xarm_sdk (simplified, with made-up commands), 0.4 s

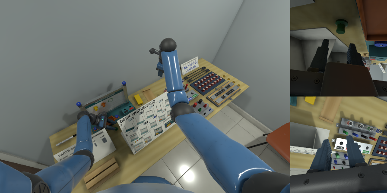R 718 -107 395, 29 0 -96, 84 -48 26, 33. L 507 234 64, 6 -70 -72, 100 8 0, 40. Base. Head 0 52. Camera 106 0 918, 62 0 -78, 0 -100 0
right.set_servo_cartesian([718.3, -107.0, 395.0, 165.0, -8.2, 62.6])
right.set_gripper_position(294)
left.set_servo_cartesian([506.9, 234.1, 64.1, 179.9, 44.3, 94.8])
left.set_gripper_position(358)
base.move(0.0, 0.0, 0.0)
head.move(-0.1, 51.6)

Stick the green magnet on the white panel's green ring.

right.set_servo_cartesian([718.2, -107.0, 395.1, 165.0, -8.2, 62.6])
left.set_servo_cartesian([507.6, 225.8, 41.4, 180.3, 51.4, 95.0])
base.move(-0.1, 0.0, 0.0)
head.move(0.0, 51.7)
